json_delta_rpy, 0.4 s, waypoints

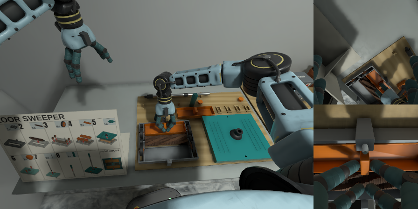R 400 -138 69, -41 5 -91, -18 -98 3, 13, tips 19 -16 131, 19 13 131, -19 7 131, -19 -10 131. L 558 98 340, 0 0 -100, 64 -77 0, 112, tips 19 66 131, 19 -66 131, -19 -66 131, -19 66 131. Base. Camera 127 -20 620, 59 -16 -79, -26 -97 0

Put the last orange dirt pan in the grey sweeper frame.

{"right": {"position": {"x": -0.6, "y": 0.9, "z": 57.4}, "rotation": {"roll": -2.7, "pitch": -24.3, "yaw": 0.4}, "grip": 0.21, "thumb": {"thumb_x": 0.0, "thumb_y": -4.7, "thumb_z": 0.1}, "index": {"index_x": 0.0, "index_y": 7.0, "index_z": -0.5}, "middle": {"middle_x": 0.0, "middle_y": 12.2, "middle_z": 0.2}, "ring": {"ring_x": 0.0, "ring_y": -10.3, "ring_z": 0.0}}, "left": {"position": {"x": -0.3, "y": 0.0, "z": 0.3}}, "base": {"forward": -0.1, "left": -0.1, "turn_left": 0.0}}
